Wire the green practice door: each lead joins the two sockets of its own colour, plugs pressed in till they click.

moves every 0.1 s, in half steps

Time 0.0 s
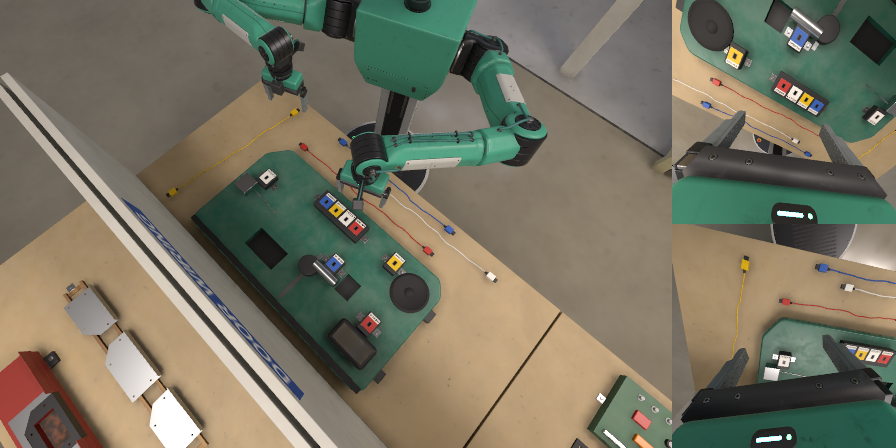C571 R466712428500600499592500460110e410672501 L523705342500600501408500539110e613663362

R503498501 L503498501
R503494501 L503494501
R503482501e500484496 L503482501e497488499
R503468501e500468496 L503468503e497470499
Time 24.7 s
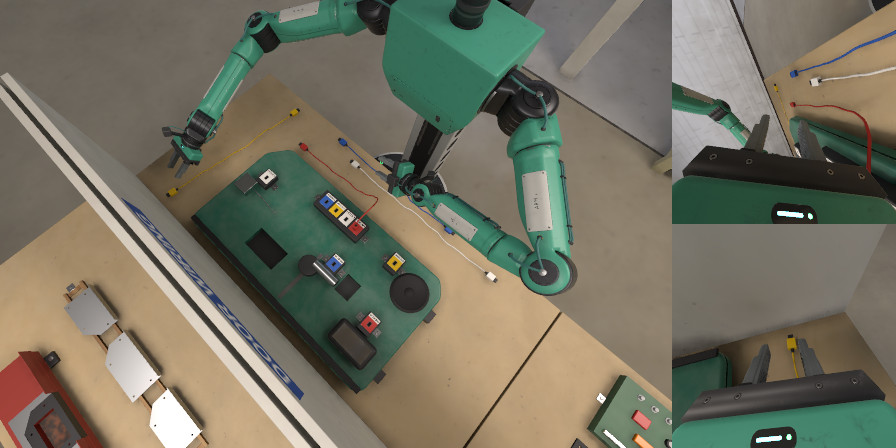C571 R358756391437559449437500578042e445700493 L542745392445544571483577439043e624683286

R503498500 L493560552449540542500
L487564544446536542500
L480564534446530542500
L476562527450526541500e429538522
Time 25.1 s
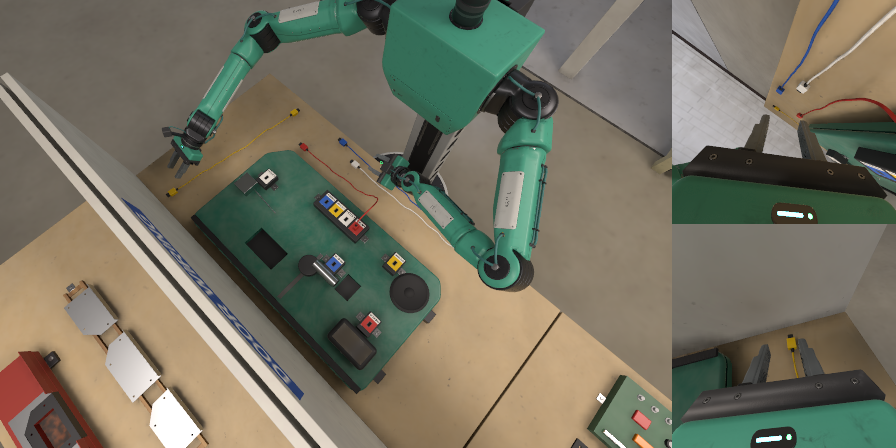C571 R358756391437559449437500578042e445700493 L539759402448554566445538426043e605690290

Re497494494 L476556518456520535500
L477546511465514530500
L483530506476508521500
L490520504486504511500
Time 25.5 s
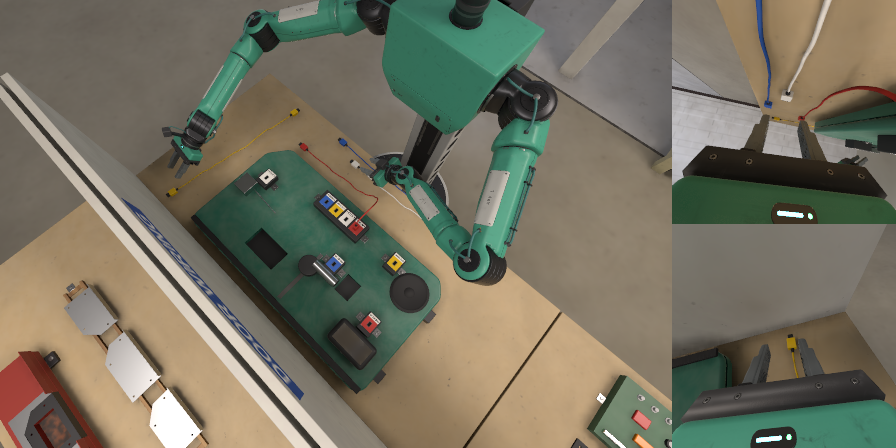C571 R358756391437559449437500578042e444700493 L534769405443558558431504428043e595697295

L497508503491502506500
hold
hold
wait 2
R504496499 L504500499
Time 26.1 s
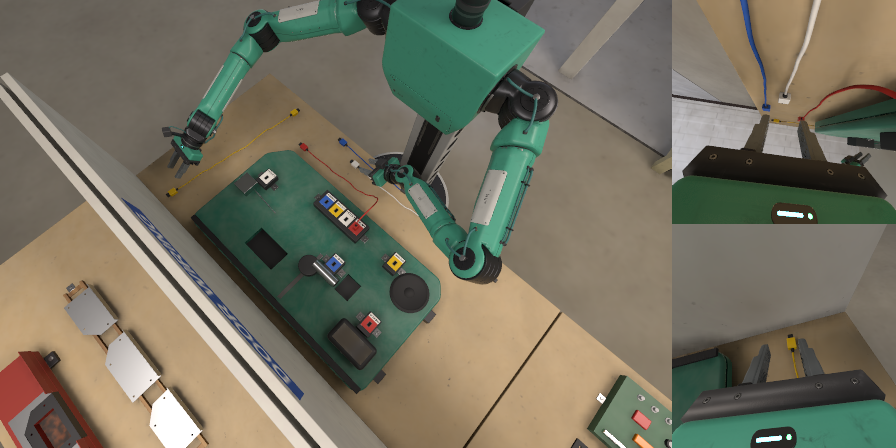C571 R358756391437559449437500578042e444699493 L533770405442559556431500428043e593698296

R506496497 L506500497
L506500497
hold
R503496500
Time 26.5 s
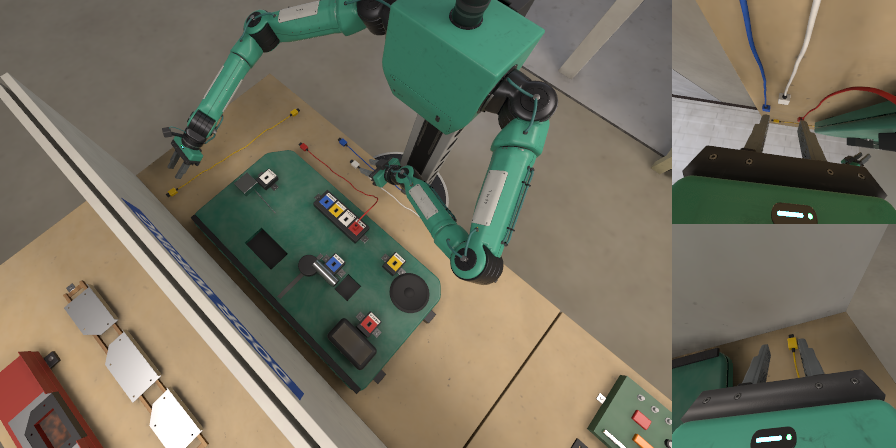C571 R359756390437559449437500578042e444700493 L534771405442559556431500428043e594698295

hold
L500500503500500500492
L496504507
L489510514
L477516525
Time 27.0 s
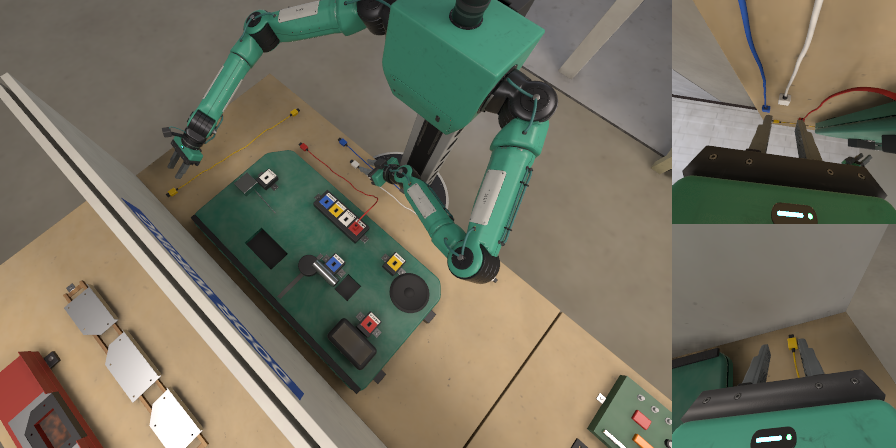C571 R359756390437559449437500578042e444700493 L532772406442559556431500428035e592699297

L470524532
L472530531
L477532525
L486534517
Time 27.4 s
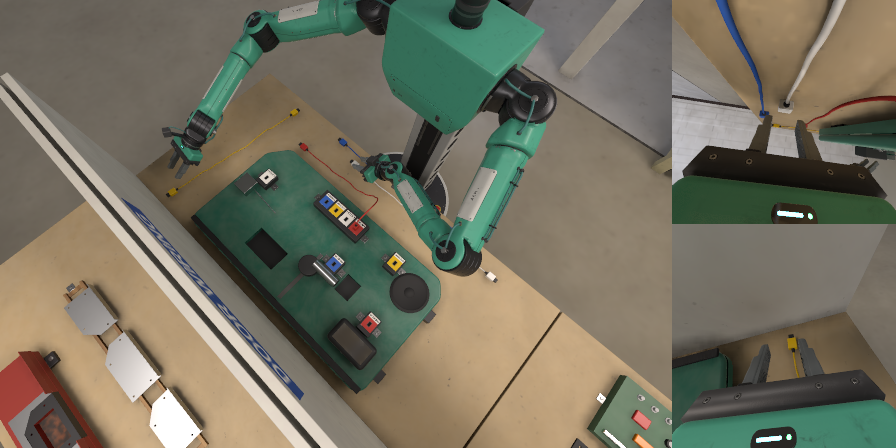C571 R358756390437559449437500578042e444700493 L526778413442559556430500428035e584706303

L493530510
L499524504
L501514501
hold
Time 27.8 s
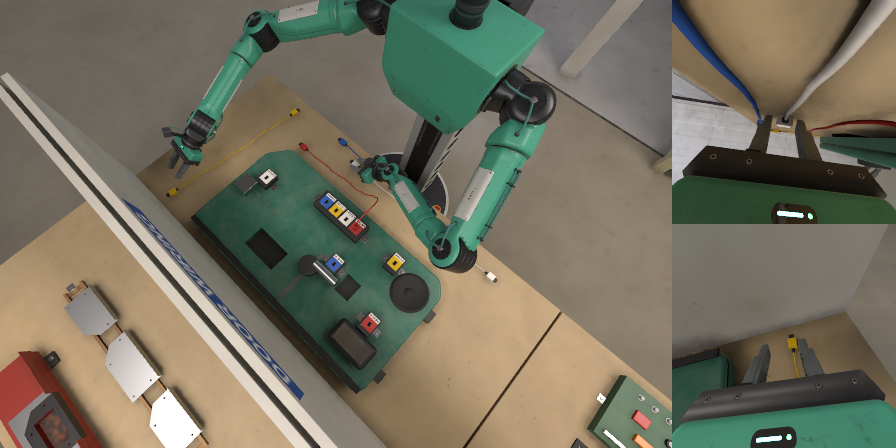C571 R358756390437559449437500578042e444700493 L525784414442559556430500428035e584710305

hold
L503498500500500500466
hold
hold
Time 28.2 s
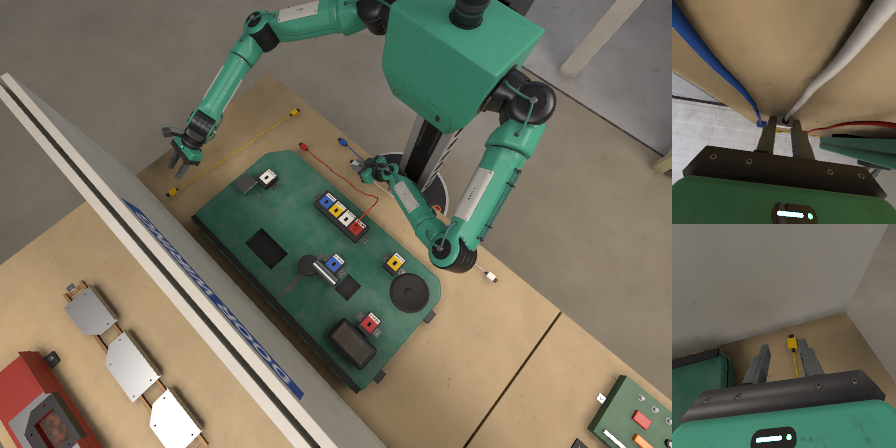C571 R358756390437559449437500578042e444700493 L525784414442559556430500428022e584710305

hold
hold
hold
R503500500 L501486499
R501504501 L501470496504498499500
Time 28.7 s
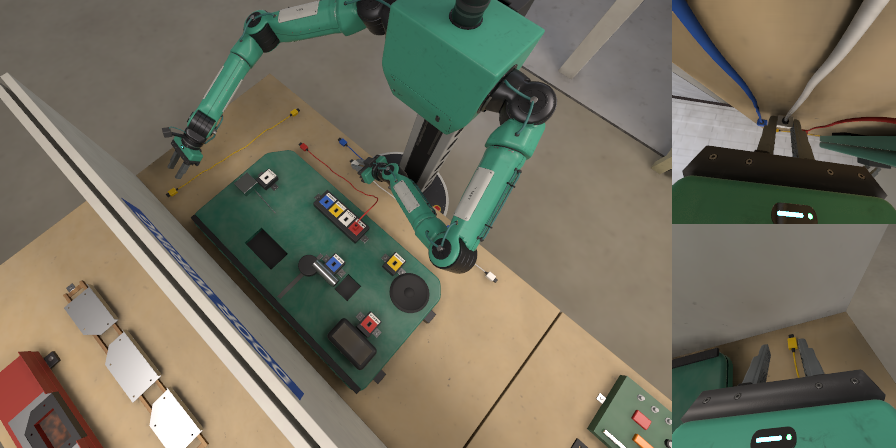C571 R358756390437559449437500578042e444700493 L525782414442559556431500428021e584709305

R500514503 L501448487510490493500
R501524504 L500430480514480486500
R501536504 L497418469521468479500
R500544503 L497418460531458472500
